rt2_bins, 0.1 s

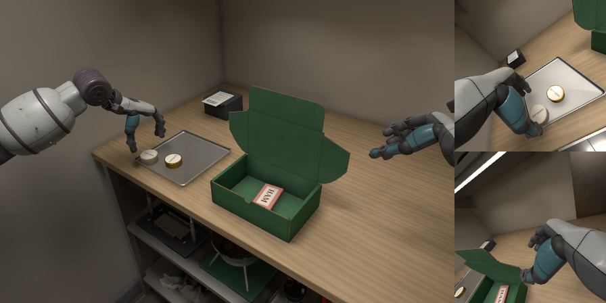R 860 -237 255, 4 81 -58, 100 -4 1, 62, tips 21 17 153, 30 99 155, 6 99 155. L 752 440 91, 1 0 -100, -100 5 -1, 88, tips 21 -4 153, 30 -112 155, 6 -112 155. Base. Camera 188 -345 660, 64 52 -56, 60 -80 -5

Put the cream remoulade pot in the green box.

0 128 128 128 128 128 128 122 128 128 128 128 128 128 128 128 128 128 128 126 128 128 128 69 128 128 128 128 130 128 128 129 128 128 128 128
